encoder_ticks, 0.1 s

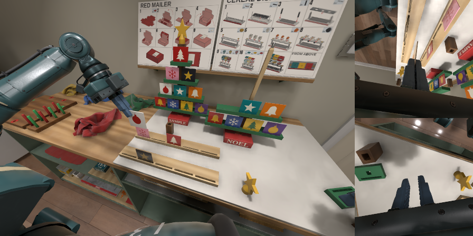R joints 113 86 -97 132 99 -90 16, 336 -314 141, 15 10 -98, -51 86 1, 18. L joints 79 75 -52 110 121 -97 -48, 376 283 223, 1 -50 -87, 100 0 1, 1. Torso joints 297. Base. Head 18 36. Camera 112 27 441, 77 25 -59, 31 -95 0
3332,3027,944,3550,3177,1021,2231,18,2947,2904,1457,3296,3426,942,1507,1,297,0,0,2048,2253,2459

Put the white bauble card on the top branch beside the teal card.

3332,3028,944,3550,3178,1021,2231,18,2981,2785,1440,3254,3386,946,1578,0,297,0,0,2048,2251,2458
